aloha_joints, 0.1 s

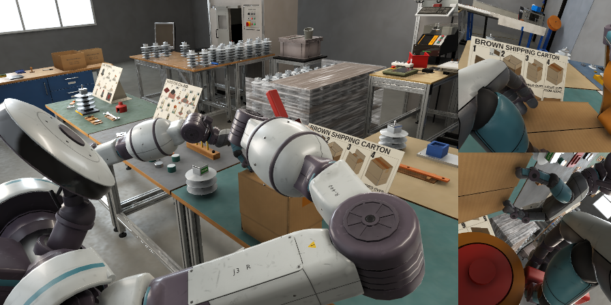R joints 151 42 -94 119 45 -45 -38, 800 9 421, 100 -1 1, 2 91 -41, 17, tips 20 40 153, 33 75 154, 9 80 154. L joints 111 57 -62 111 76 -44 71, 796 107 262, 9 -77 -63, -99 -1 -12, 70, tips 22 -13 153, 30 -103 155, 6 -103 154. Torso joints 290. Base. Camera 26 -706 796, 57 72 -41, 77 -64 -5
[1.937, 1.004, -1.079, 1.943, 1.331, -0.767, 1.232, 0.59, 0.022, -0.013, 0.153, 0.030, -0.103, 0.155, 0.006, -0.103, 0.154, 2.635, 0.732, -1.648, 2.069, 0.782, -0.792, -0.658, 0.14, 0.020, 0.040, 0.153, 0.033, 0.075, 0.154, 0.009, 0.080, 0.154, 0.290, 0.000, 0.000, 0.000]

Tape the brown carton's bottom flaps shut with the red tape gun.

[1.933, 1.000, -1.085, 1.938, 1.333, -0.768, 1.222, 0.58, 0.016, -0.012, 0.153, 0.030, -0.102, 0.155, 0.005, -0.101, 0.154, 2.621, 0.710, -1.640, 2.061, 0.756, -0.801, -0.638, 0.01, 0.021, 0.063, 0.145, 0.032, 0.066, 0.151, 0.008, 0.066, 0.149, 0.290, 0.000, 0.000, 0.000]
